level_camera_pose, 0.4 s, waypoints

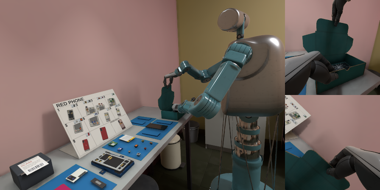R 183 193 1240, -26 95 18, -78 -31 55, 0, tips 15 38 124, 21 51 126, 5 51 125. L 255 379 1123, 36 65 67, 76 21 -61, 0, tips 15 -39 124, 17 -52 125, 4 -50 125. Base. Camera 433, -2 19 98, 100 9 0
R546548560474595518422469555000t500500500i500500500m500500500 L564595531536565567576521439000t500500500i500500500m500500500 B500500500

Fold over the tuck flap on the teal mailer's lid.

R551549557456584531431446549000t502523491i498485494m500493497 Lt502478491i503517493m501508496
